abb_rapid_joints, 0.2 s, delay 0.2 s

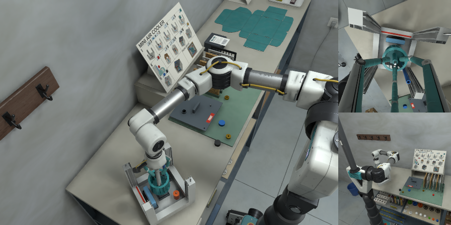R joints 87 1 -95 71 -94 85 -58, 510 158 179, 4 -2 -100, 62 -78 4, 32, tips 0 -22 199, 20 12 200, -19 12 199. Torso joints 492. Base. Camera 160 542 1217, 36 -52 -78, -87 -49 -7
MoveAbsJ [87.1,1.5,-94.8,71.2,-93.7,84.6,-58.3], vmax, fine, tool0;
g_MoveTo 32.1;
Set_thumb [0.0,-22.1,199.1];
Set_index [19.6,11.7,199.5];
Set_middle [-19.1,11.8,199.3];
Set_torso [492.1];
Set_base [0.0,0.0,0.0];

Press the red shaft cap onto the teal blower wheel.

MoveAbsJ [91.8,8.9,-92.0,79.4,-90.4,89.1,-48.1], vmax, fine, tool0;
g_MoveTo 46.7;
Set_thumb [0.0,-29.5,199.5];
Set_index [26.1,14.7,199.5];
Set_middle [-25.9,14.8,199.4];
Set_base [0.1,0.1,0.0];
